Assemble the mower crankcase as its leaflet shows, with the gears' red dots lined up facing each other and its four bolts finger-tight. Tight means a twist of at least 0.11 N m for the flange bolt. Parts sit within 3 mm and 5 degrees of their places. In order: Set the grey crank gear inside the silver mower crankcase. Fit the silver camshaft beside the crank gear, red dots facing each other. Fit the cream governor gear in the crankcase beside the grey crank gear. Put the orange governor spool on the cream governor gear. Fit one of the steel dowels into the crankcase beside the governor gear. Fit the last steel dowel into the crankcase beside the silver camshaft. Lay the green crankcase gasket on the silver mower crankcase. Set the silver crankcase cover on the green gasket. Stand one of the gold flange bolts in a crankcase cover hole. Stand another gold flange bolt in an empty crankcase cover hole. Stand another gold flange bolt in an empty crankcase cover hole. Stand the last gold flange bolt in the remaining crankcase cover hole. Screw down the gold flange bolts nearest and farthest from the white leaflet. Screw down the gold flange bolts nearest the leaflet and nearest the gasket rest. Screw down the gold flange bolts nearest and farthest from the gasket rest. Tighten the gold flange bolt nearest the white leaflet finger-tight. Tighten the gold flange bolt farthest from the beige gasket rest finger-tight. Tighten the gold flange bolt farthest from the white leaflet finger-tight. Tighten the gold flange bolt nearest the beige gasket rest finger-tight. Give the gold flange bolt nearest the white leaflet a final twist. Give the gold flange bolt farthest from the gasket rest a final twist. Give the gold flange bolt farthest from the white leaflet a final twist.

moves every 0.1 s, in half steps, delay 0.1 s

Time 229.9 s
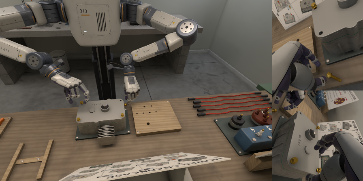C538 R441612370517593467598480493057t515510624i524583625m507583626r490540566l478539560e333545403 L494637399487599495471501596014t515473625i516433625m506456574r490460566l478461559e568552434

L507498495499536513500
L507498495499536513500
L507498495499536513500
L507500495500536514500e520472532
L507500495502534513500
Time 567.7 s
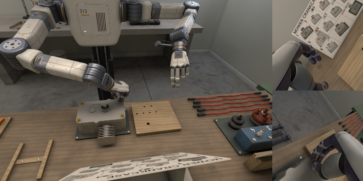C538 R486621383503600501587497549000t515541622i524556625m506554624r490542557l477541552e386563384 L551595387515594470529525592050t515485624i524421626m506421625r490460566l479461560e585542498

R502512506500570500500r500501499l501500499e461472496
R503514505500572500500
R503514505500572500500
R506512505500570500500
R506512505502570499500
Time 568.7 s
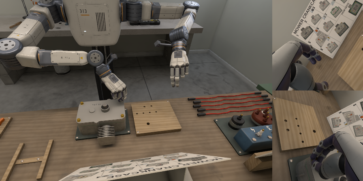C538 R485621385503600498580497440000t516542622i524554624m506553624r490543556l478541551e381565385 L551595387515594470529525592050t515485624i524421626m506421625r490460566l479461560e585542498

R507510495500572500500
R507510495500566500500m500499500e557530511
R505510497498544501500e542516507
R503512498498520501500
R502512496
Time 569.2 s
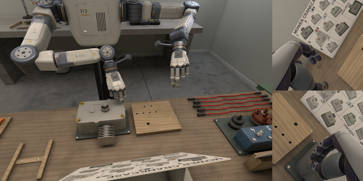C538 R486621385501600497542497409000t515541622i524555625m506554624r490543556l478541551e394573387 L551595387515594470529525592050t515485624i524421626m506421625r490460566l479461560e585542498

hold
hold
Rt500503500i499499500m500500499r500500501l500500501
Rt500498501i499502500m500503500r500499504l501499503
Rt500492502i500506501m501507501r500498508l501499504
Rt500490501i500507500m501508501r500499507l502498506
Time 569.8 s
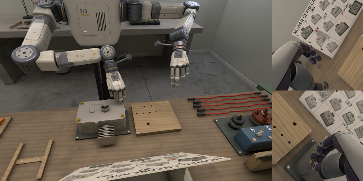C538 R486621385502600497541497409002t515539623i524557625m505556624r490542558l478541553e394573387 L551595387515594470529525592050t515485624i524421626m506421625r490460566l479461560e585542498

R502510496t500492501i500506501r500499506l501498506
Rm500504501l501499505
hold
hold
hold
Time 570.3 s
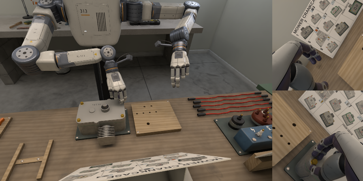C538 R486621384502600496541496409018t515530624i524564626m506563625r490540566l479539560e394573387 L551595387515594470529525592050t515485624i524421626m506421625r490460566l479461560e585542498

R498506501
R500504500
R500500500
R500498500
R500494500
R500494500
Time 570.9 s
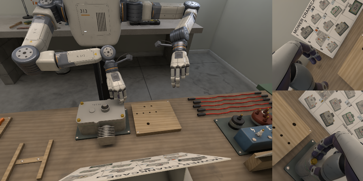C538 R486620384501600497541497409018t515530624i524563626m506564626r490540566l479539560e394573387 L551595387515594470529525592050t515485624i524421626m506421625r490460566l479461560e585542498

hold
hold
R500500500500486500500
R500500500500474500500
R499500498500468500500
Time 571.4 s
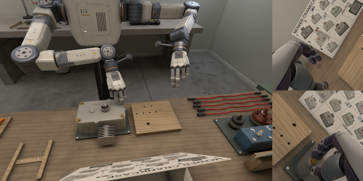C538 R486620384501600497547497412018t515530624i524563626m506564626r490540566l479539560e392572387 L551595387515594470529525592050t515485624i524421626m506421625r490460566l479461560e585542498

R498500501500468497500
R500500500500466497500e471482493
R500500500500468500500
R499502498500480500500
R500508500
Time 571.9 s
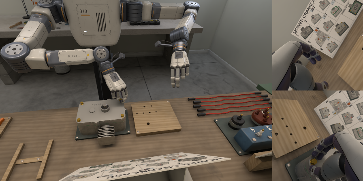C538 R486620384502600497569496428018t515530624i524563626m506564626r490540566l479539560e386568386 L551595387515594470529525592050t515485624i524421626m506421625r490460566l479461560e585542498

R500512500
R500514500
hold
hold
R499510498501500502500
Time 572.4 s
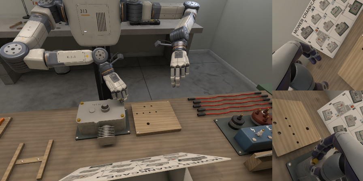C538 R486621384503600497570496429019t515529624i524563626m506564625r490540566l479539560e385569386 L551595387515594470529525592050t515485624i524421626m506421625r490460566l479461560e585542498

hold
hold
hold
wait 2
Rt499506500i500494500m500496501
hold
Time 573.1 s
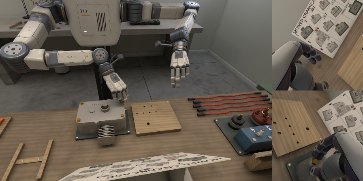C538 R487621384503600497570496429018t516530625i524562626m506563625r490540566l479539560e386569386 L551595387515594470529525592050t515485624i524421626m506421625r490460566l479461560e585542498

Rt499501500i500494500m500495500
Rt499502499i500497499m500499499
Rt500508498i499495498m500497499r500500499l500500499
Rt501513497i498493498m500496499r500500497l501500497
Rt501515496i498492498m500495499
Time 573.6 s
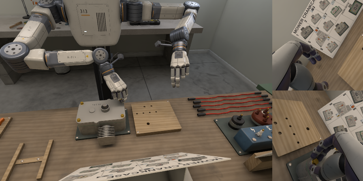C538 R487621385503600498570496429009t517534624i524557626m506559625r490540565l479539559e386569386 L551595387515594470529525592050t515485624i524421626m506421625r490460566l479461560e585542498

R497512495m500495498r500500497l501501497
Rt498511496r500500497l501501497
Ri499496498m500495498
R494512492498506501500r499500497l500500498
R493512493500508500500r499500497l500500498
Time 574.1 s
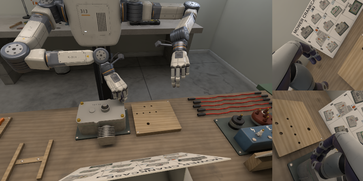C538 R487621385503600498570496429000t518544621i524553624m506557623r491540560l479540555e386569386 L552595387515594470529525592050t515485624i524421626m506421625r490460566l479461560e585542498

R493512493500510500500l500500498
R493512493500516500500t498502500m500497500r500501498l500501498
R493510493500524503500r500501498l500501498
R493510493501530502500
R491512494501536502500t498503499r500501499l500501499
